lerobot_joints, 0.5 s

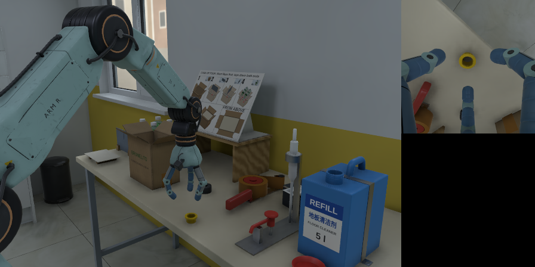R joints -9 31 89 -2 51 -80, 521 81 118, -1 0 -100, 0 100 0, 65, tips 0 -41 146, 35 20 147, -35 20 147. Torso joints 219. Base. Camera -139 -544 524, 74 63 -24, 65 -76 -1
{"j1.pos": -8.7, "j2.pos": 31.1, "j3.pos": 88.6, "j4.pos": -2.2, "j5.pos": 51.0, "j6.pos": -80.1, "grip.pos": 46, "thumb_x.pos": 0.0, "thumb_y.pos": -40.8, "thumb_z.pos": 146.3, "index_x.pos": 35.1, "index_y.pos": 19.9, "index_z.pos": 146.6, "middle_x.pos": -35.1, "middle_y.pos": 19.9, "middle_z.pos": 146.6, "t1.pos": 219.1, "forward.pos": 0.0, "left.pos": 0.0, "turn_left.pos": 0.0}

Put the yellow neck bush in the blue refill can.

{"j1.pos": -11.2, "j2.pos": 38.9, "j3.pos": 83.1, "j4.pos": -2.6, "j5.pos": 48.2, "j6.pos": -77.2, "grip.pos": 46, "thumb_x.pos": 0.0, "thumb_y.pos": -40.7, "thumb_z.pos": 146.3, "index_x.pos": 35.4, "index_y.pos": 20.0, "index_z.pos": 146.7, "middle_x.pos": -35.4, "middle_y.pos": 20.0, "middle_z.pos": 146.7, "t1.pos": 219.1, "forward.pos": 0.0, "left.pos": 0.0, "turn_left.pos": 0.0}
